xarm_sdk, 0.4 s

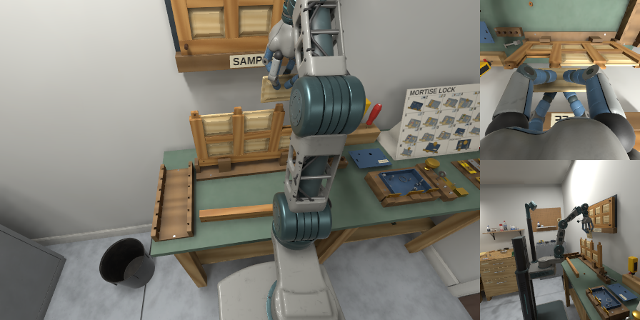R 567 -52 353, 14 0 -99, 70 70 10, 22, tips 0 -21 156, 21 0 157, 0 20 157, -20 0 157. Base. Head -9 49. Camera 18 152 655, 65 -10 -75, -15 -99 0
arm.set_servo_cartesian([566.9, -52.0, 352.8, 174.2, 5.9, 134.4])
arm.set_gripper_position(118)
arm.move_thumb(0.0, -21.5, 155.9)
arm.move_index(21.2, 0.0, 156.7)
arm.move_middle(0.0, 19.9, 157.0)
arm.move_ring(-19.6, 0.0, 156.9)
base.move(0.0, 0.0, 0.0)
head.move(-8.6, 48.6)

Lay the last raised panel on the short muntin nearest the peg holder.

arm.set_servo_cartesian([576.8, -130.7, 342.8, 174.0, 7.2, 134.4])
arm.set_gripper_position(39)
arm.move_thumb(0.0, -9.4, 150.4)
arm.move_index(-0.6, 0.0, 145.1)
arm.move_middle(0.0, -1.8, 144.5)
arm.move_ring(1.8, 0.0, 144.7)
